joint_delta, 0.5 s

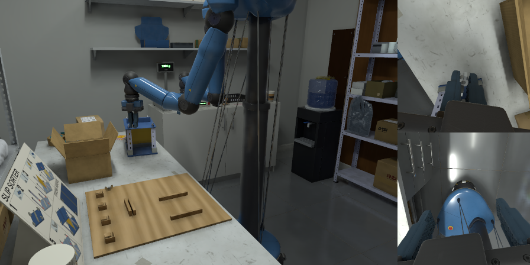R joints 52 -9 121 0 -112 0, 260 -442 187, 0 0 -100, -78 -62 0, 94. L joints -24 16 97 0 -114 109, 486 36 221, 0 1 -100, 100 -9 0, 13. Torso joints 774. Base. Camera 146 1368 573, 1 -96 -28, -100 -1 0

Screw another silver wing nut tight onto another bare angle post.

L459551447505502572487 B500500500
